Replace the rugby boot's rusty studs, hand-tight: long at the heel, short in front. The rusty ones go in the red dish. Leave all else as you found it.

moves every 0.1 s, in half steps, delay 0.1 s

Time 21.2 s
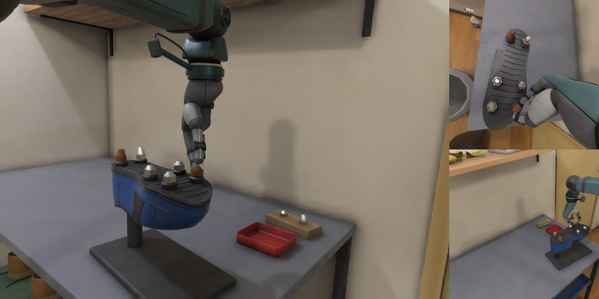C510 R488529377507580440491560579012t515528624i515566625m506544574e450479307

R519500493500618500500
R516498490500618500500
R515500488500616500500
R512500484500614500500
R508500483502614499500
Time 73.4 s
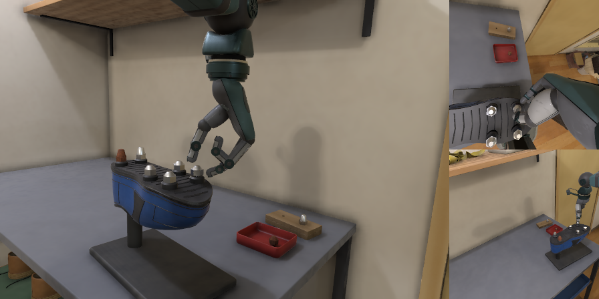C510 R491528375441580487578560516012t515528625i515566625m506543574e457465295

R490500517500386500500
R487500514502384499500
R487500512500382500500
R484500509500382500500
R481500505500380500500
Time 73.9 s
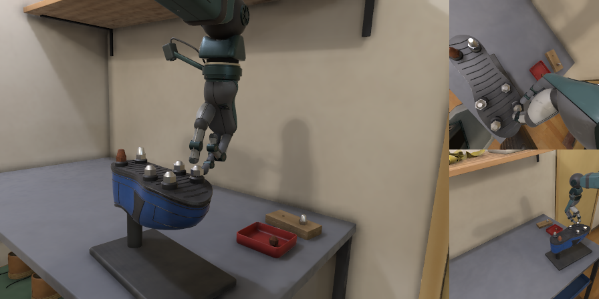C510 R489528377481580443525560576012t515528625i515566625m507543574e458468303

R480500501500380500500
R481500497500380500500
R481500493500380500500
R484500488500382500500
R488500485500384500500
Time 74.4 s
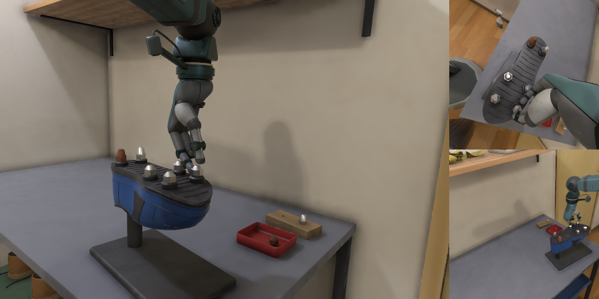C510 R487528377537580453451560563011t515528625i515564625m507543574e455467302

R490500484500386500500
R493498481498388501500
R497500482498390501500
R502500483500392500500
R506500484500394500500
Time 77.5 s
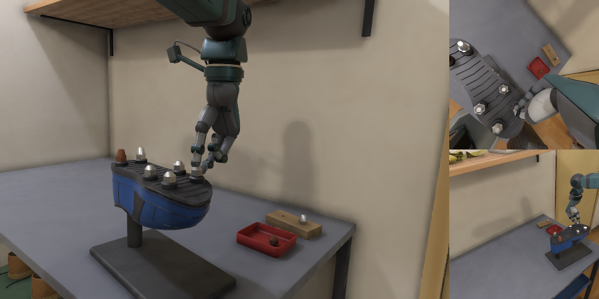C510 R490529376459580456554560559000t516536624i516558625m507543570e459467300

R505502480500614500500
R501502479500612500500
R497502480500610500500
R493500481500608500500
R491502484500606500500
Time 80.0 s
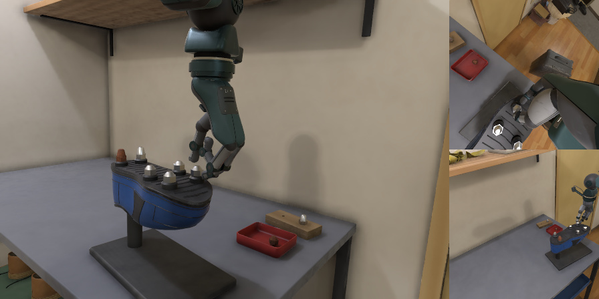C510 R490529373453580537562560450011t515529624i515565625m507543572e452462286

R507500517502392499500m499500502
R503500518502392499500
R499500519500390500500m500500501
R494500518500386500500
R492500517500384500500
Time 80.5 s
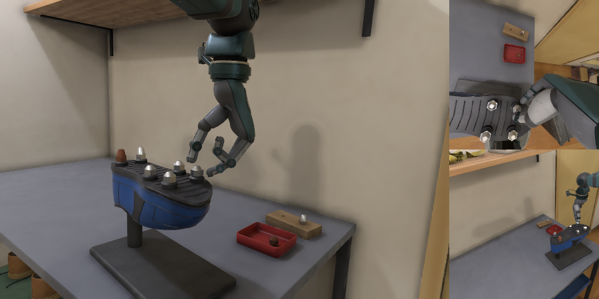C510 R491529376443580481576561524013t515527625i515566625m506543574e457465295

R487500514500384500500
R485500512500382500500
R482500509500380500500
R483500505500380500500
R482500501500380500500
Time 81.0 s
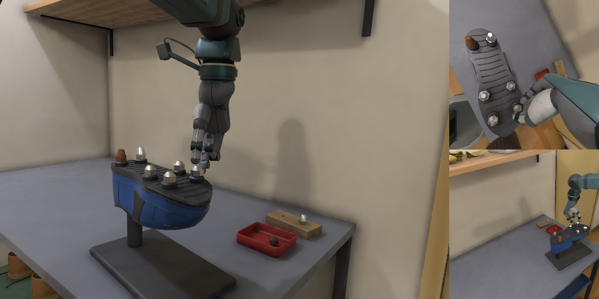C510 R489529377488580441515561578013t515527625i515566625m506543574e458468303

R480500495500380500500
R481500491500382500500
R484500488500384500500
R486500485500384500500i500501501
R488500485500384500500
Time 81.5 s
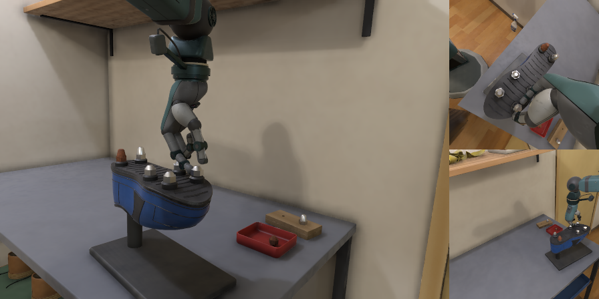C510 R487529376546580461439560551012t515527625i515565625m506543574e454466301

R495498483498386501500
R499500482498390501500
R502500483500392500500
R506500484500394500500
R508498485500402500500
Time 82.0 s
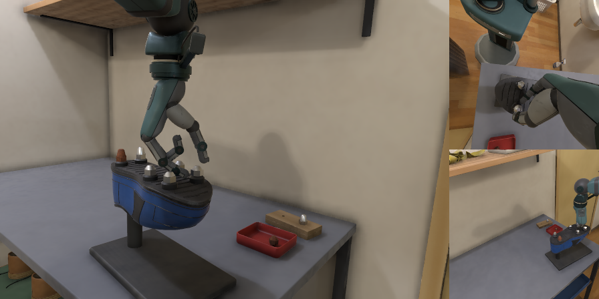C510 R486529374557580519424560476013t515527625i515566626m506543574e450463291

R506500492498436501500
R501500498
hold
hold
R500504500502500499500t500506500i500494500
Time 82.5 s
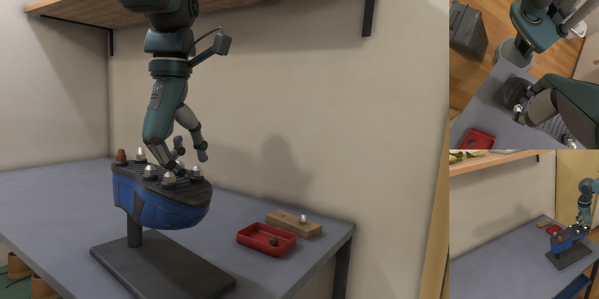C510 R487529373546580538438560449012t515527625i515565626m506543574e449462287

R500506500
Rt500506500i500494500
R501502502500508500500t500504499i500495499
R498500507500542500500t500507498i501492498m500500498
R497500511500580500500t501508497i502491497m500500497
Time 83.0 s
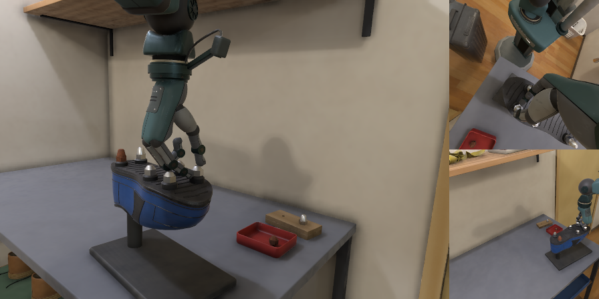C510 R486529373548580536436560453004t515533625i516559626m506543574e449462287

R496502518500602500500t501507498
R499502519500608500500m500500497
R503502518500610500500
R507502517502612499500i500493498
R510502516502616499500m500500499
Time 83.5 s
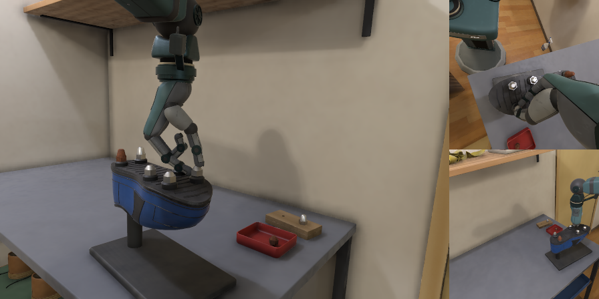C510 R486529376556580477426560530000t515535624i516557625m506543570e452465298

R516502514500616500500
R520502511500618500500t502505499
R520502507500618500500m500500499
R521502503502620499500
R522502498502620499500
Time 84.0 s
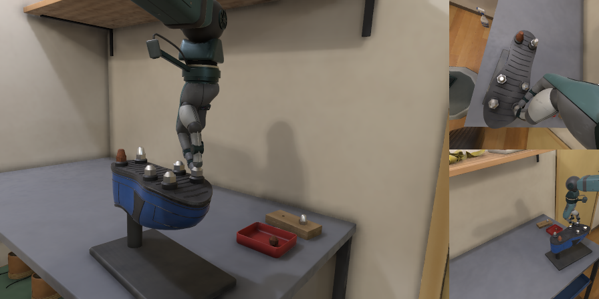C510 R488529377514580441481560577000t515535624i516557625m506544569e456468303

R521502492500620500500m500500499
R520502489500620500500
R517502485500620500500m500500498
R512502482500618500500
R509502479500616500500m500501498
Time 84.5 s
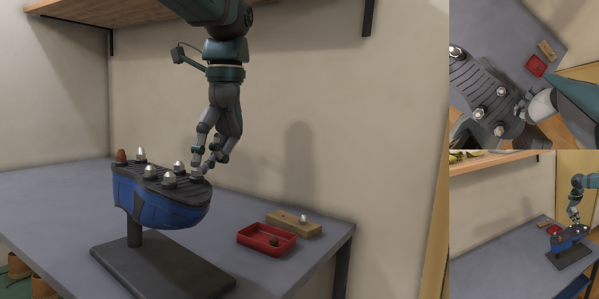C510 R490529376455580460560560553000t516535624i516557625m506544567e459467301

R504502478500614500500i501494498m500501498
R501502479500614500500
R497502480500610500500
R493502481500608500500
R490502484500606500500
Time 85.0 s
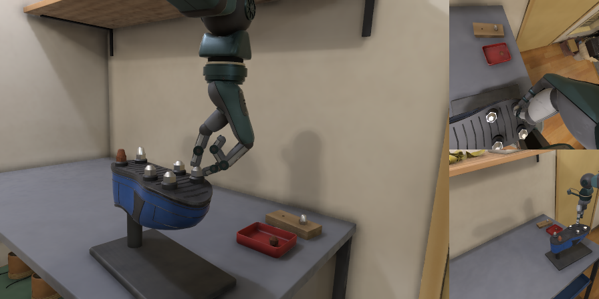C510 R491529374442580517577560478001t516535624i516557625m506545565e455463291

R486502487500604500500
R485502490498604501500
R483502492498602501500
R482502494500600500500
R483502498500598500500
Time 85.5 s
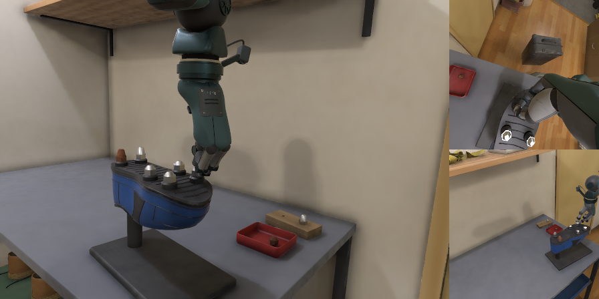C510 R489529373480580557527560425001t515535624i516557625m506545565e450461284

R484502502498592501500
R490502503498560501500
hold
hold
hold
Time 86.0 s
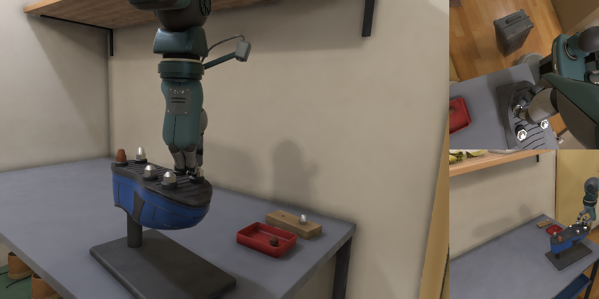C510 R488529372511580559485560422001t515535624i516557625m506545565e449461283

R499498502t501502499i501497499
R501496502500494500500t501500500i500499500
R506498500500460500500t500498500i500502500
R512498499500424500500t499495500i499504499
R516498500500404500500t499492500i499507499m500500502
R518500504500402500500t500494500i499507500m500501503
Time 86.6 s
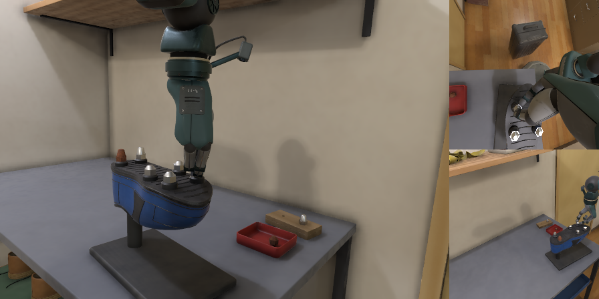C510 R489529372489580559514560421006t515532624i516560625m506545565e449461283

R514500507502400499500m500499506
R513500509502398499500i500501500m500499505
R511500511500396500500m500500502
R510500514500396500500m500500502
R507500517500392500500m500500502
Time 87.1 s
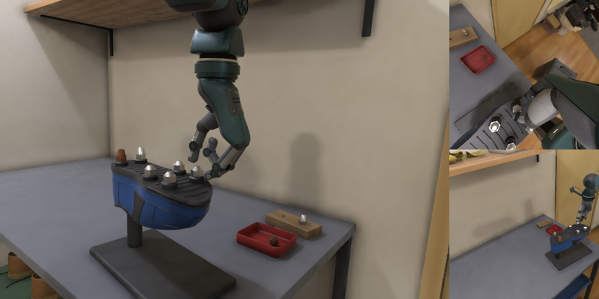C510 R491529373446580528571560463013t515528624i515566625m506544571e453462288

R503500518500390500500
R499500519500388500500m500500502
R494500518502388499500
R490500517502386499500
R488500516500384500500
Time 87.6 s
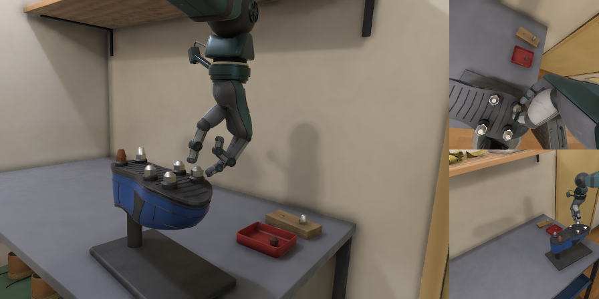C510 R491529376448580470569560540013t515528624i515566625m506544574e458466297

R487500512500382500500
R484500509500380500500
R480500503500380500500
R480500501500380500500
R481500497500380500500
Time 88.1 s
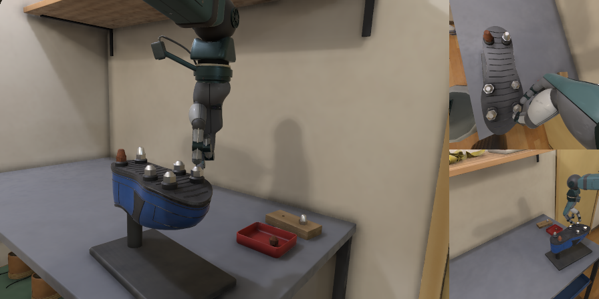C510 R488529377501580440498560580013t515528624i515566625m506544574e458468303

R481500493500382500500
R484500488500382500500
R486500485500384500500i500502501
R487502483498384501500
R495500481498386501500
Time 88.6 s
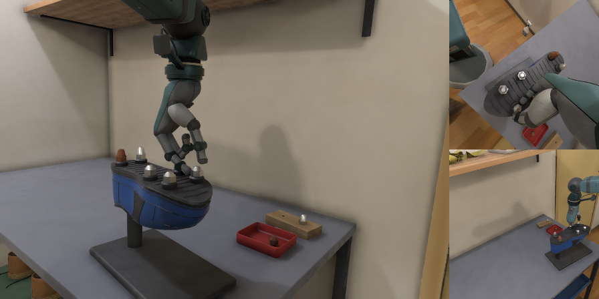C510 R486529376553580472430560538013t515528624i515566625m507544574e453466299

R499500482500390500500
R502498483500392500500
R506498484500392500500
R508500485500400500500
R504500491500438500500
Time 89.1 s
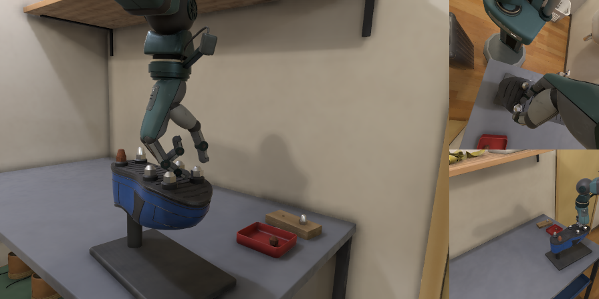C510 R486529374553580529430561462013t515528624i515566626m507544574e450462289

R501500498498476501500
R502502499498496501500i500501500
hold
Rt500503500i501495500
R502504499500502500500
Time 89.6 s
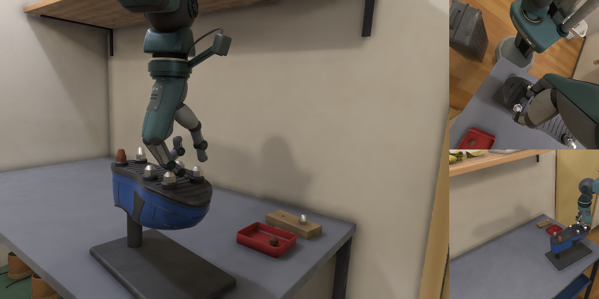C510 R486529374546580538438560449012t515528624i515564625m507544574e449462287

R502506499500504500500t500503500i501495500
R500506500t500503501i500498500
R501502502500508500500t500503501i499500500
R498502507500542500500t499504500
R497502513500580500500t500506498i501493498
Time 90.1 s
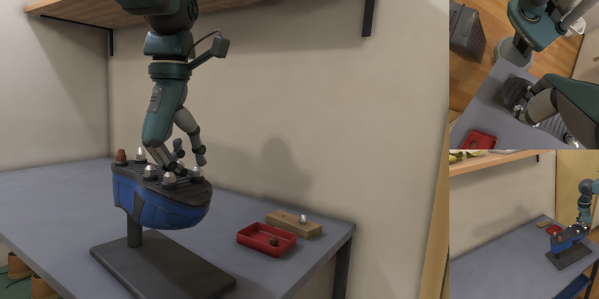C510 R487529373549580535435560453005t515532625i516560626m507544574e449462287

R496502518500602500500m500500498
R499502519502608499500t501506498i501492498
R503502518502612499500m500500497
R507502519500614500500
R513502517500614500500
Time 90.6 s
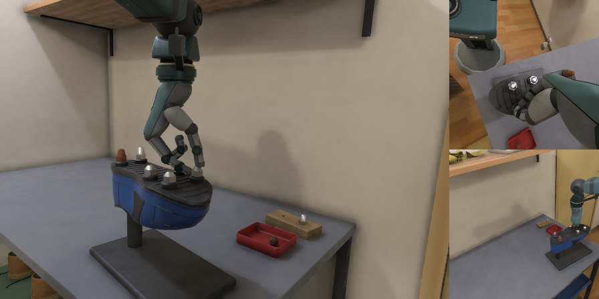C510 R486530375557580482424560524002t515534624i516558625m507544571e452464296

R516502514502616499500
R520504511500620500500
R520502507500620500500t500502500
R523502502500620500500m500500499
R522502498502620499500t500503499
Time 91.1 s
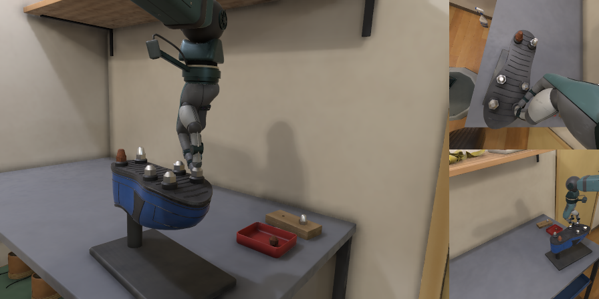C510 R488529377513580441482560578000t516536624i516558625m507544571e456468303

R523502492500622500500
R520502489500620500500t499503499
R517502485500618500500
R514502482500618500500
R509502479500618500500m500500499
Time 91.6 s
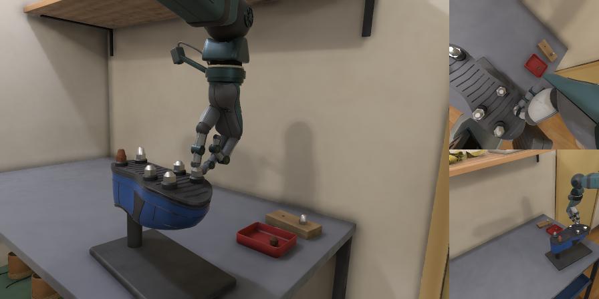C510 R490530376451580465565560546000t516536623i516557625m507544570e458466299

R504502478500616500500
R501502479500612500500
R497502480500610500500
R493502481500608500500
R489502482500608500500
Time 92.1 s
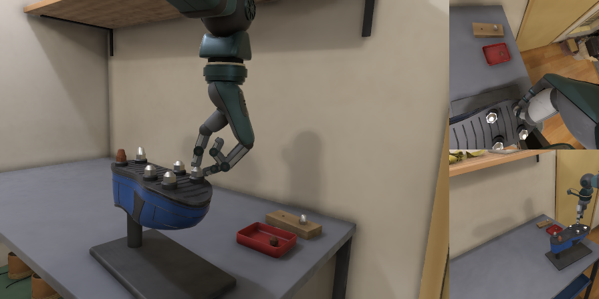C510 R491530374443580518577560477000t515535624i516556625m507544569e455463291

R488502485500606500500
R484502488498602501500
R483502492498600501500
R482502494498600501500
R481502499500600500500
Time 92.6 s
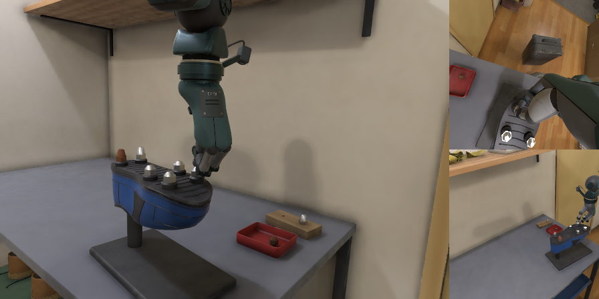C510 R489530372479580557528560425000t515535624i516556625m507544569e450461284

R484502502500594500500
R488502503500560500500
R495502503498524501500
hold
hold
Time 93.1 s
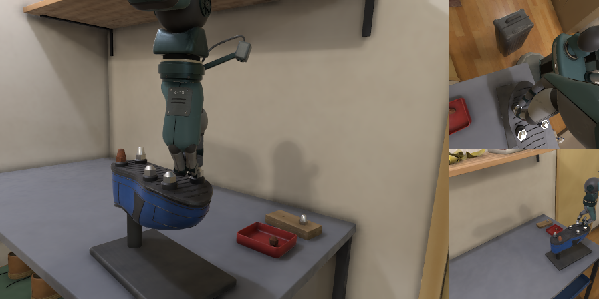C510 R488530372511580559485560422000t515535624i516557625m507544569e449461283

R499500502t500503499i501496499
R501496502500492500500t500501500i500499500
R506496500500460500500t500499500i500501500
R512498499500424500500t500496500i500503499
R515500500500406500500t500494500i500504499
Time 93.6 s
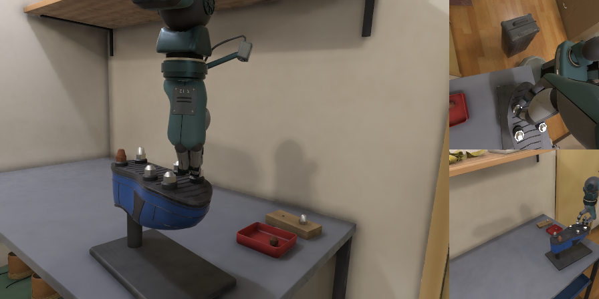C510 R488529372500580560500560420001t515535624i516558625m507544569e449461283

R516500504500402500500t500494500i499508500m500500502
R515500508502400499500t500496501i499506501
R515500510502398499500m500500502
R511500511500396500500m500500502
R510500514500396500500m500500502
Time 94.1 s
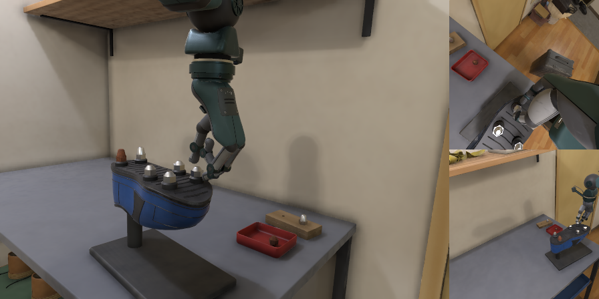C510 R491529373453580537563560450012t515528624i515566625m507544571e452462286

R507500517500394500500t500499500m500500502
R503500518500392500500
R498500517502388499500m499500502
R494500518502386499500
R492500517500384500500m500500501
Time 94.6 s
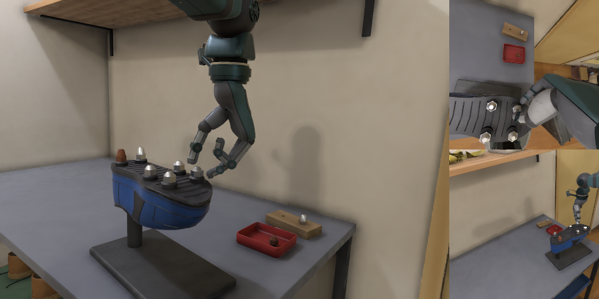C510 R491529375443580482576560524013t515527624i515566625m506544574e457465295

R488500516500384500500
R485500512500384500500
R482500509500382500500
R481500505500380500500
R480500501500380500500
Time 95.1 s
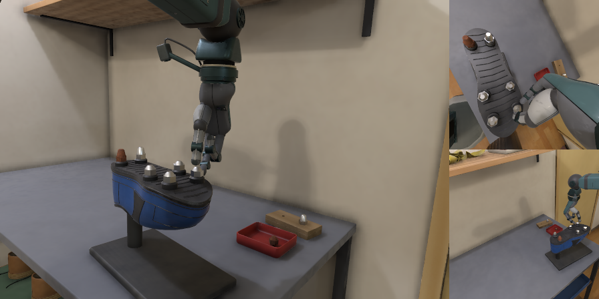C510 R489529377487580441517560578013t515527624i515566625m506544574e458468303

R480498495500380500500
R483500492500380500500
R484500488500382500500
R486500485500384500500
R487502483500386500500i500502500
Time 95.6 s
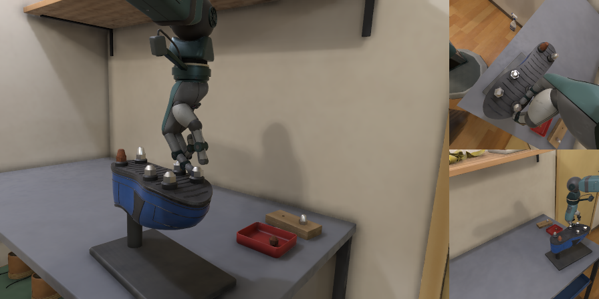C510 R487529376546580461439560552012t515527624i515565625m507544574e454466301

R495502481498388501500
R499500482498388501500
R502498483500390500500
R504498484500394500500
R507500486500402500500
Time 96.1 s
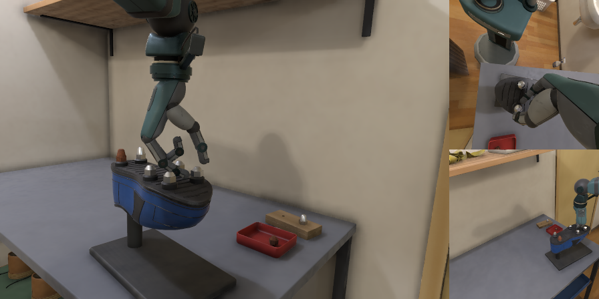C510 R486529374558580518424560477013t515527624i515566625m507544575e450463291

R506500492500438500500
R503500497498476501500
R503502497498496501500
Ri500502501
Rt500505500i500497501
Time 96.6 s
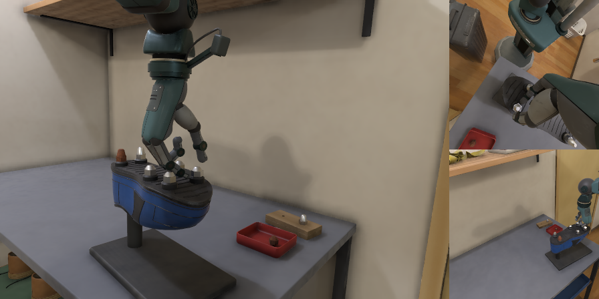C510 R486529374547580537437560450012t515527624i515564625m507544575e449462287

R503506495i500496500
R501506498t500505500i501494500
R500504500t500505500
R501502502500506500500t501506498i501493498m500500499
R500502506500540500500m500500498
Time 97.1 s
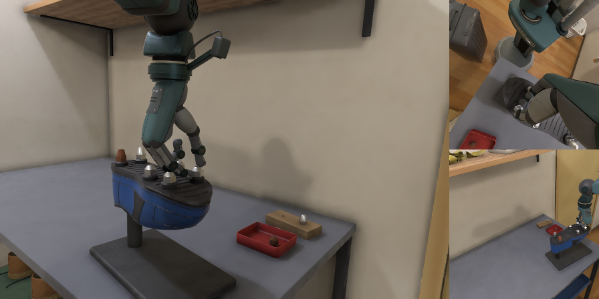C510 R487530373547580537437560451004t515533625i516560626m506544575e449462287

R497502513500578500500t501507498i502491497m500500497
R496502518500600500500m500500497
R499502519500606500500i501494499
R503502518500608500500
R507502517502610499500
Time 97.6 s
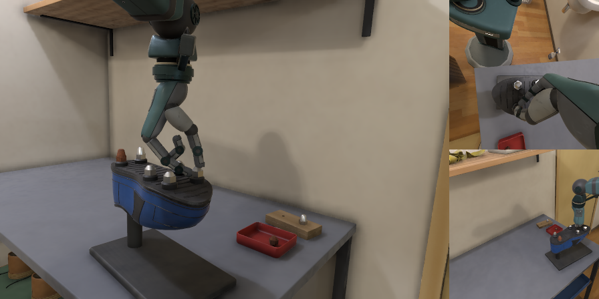C510 R486530375560580495420560506000t515536624i517558625m507544571e451463294

R513504517502612499500m500500499
R516504514500614500500
R520504511500616500500i500493498m500500499
R521504509500616500500
R523504502502618499500m500500498
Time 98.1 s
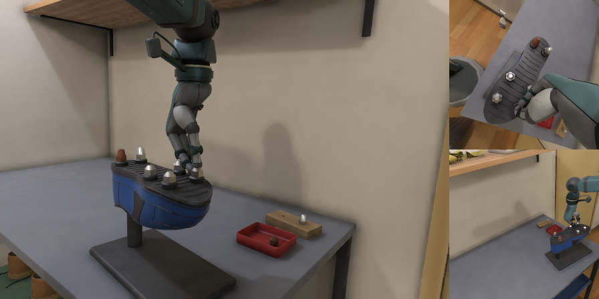C510 R487529377528580446463560570000t515537624i516558626m507544570e455467302

R524502498502618499500
R523502494500618500500m500500497
R522504488500616500500t500502500i501494498
R519504485500616500500i501495498
R514502482500616500500t499501500i501496499
